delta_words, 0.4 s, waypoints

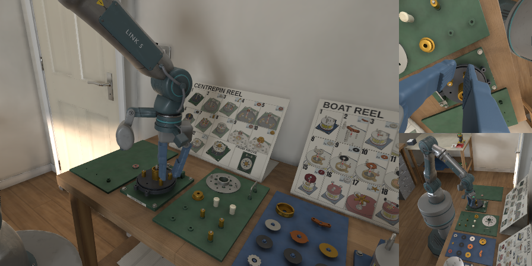R -69 343 546, -4 100 -1, -97 -4 -26, 18. Base. Camera 431, 3 37 93, 100 -7 0

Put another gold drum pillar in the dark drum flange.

R right 95 down 26 near 71 ccw 28 B500500500
